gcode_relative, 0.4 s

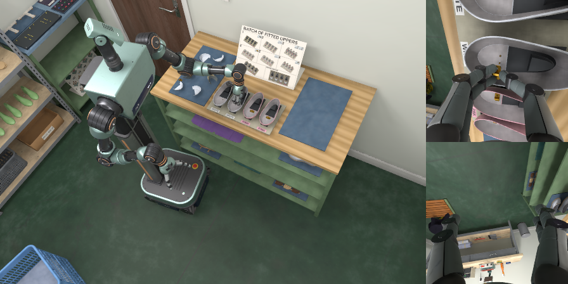R 362 -254 166, 37 0 -93, 26 96 10, 126, tips 0 -75 146, 12 74 147, -12 74 147. L 482 343 69, -3 -17 -98, 18 97 -17, 3, tips 0 12 146, 12 -9 147, -12 -8 147. Base. Camera 977 -771 1726, -28 42 -86, 93 35 -14

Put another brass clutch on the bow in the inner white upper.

T2 G91 G1 X-7.0 Y2.2 Z-4.2 A-0.4 B0.4 C-0.5 S0.0
